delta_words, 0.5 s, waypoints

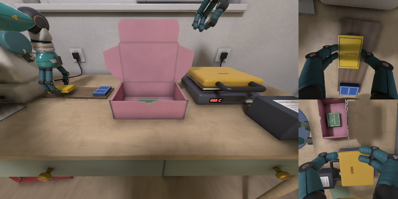R 170 -24 398, -30 95 1, 2 0 100, 46, tips 0 -32 129, 12 31 130, -12 31 131. L -399 185 410, -10 100 0, -3 0 100, 50, tips 0 37 145, 12 -30 147, -12 -30 146. Base. Head 0 31. Camera 989, 0 52 85, 100 0 0

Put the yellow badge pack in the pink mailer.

R right 0 close 1t500500500i500500500m500500500 L right 43 up 82 near 40 cw 3 tipright 1 close 15t500487498i500511498m500509498 B500500500
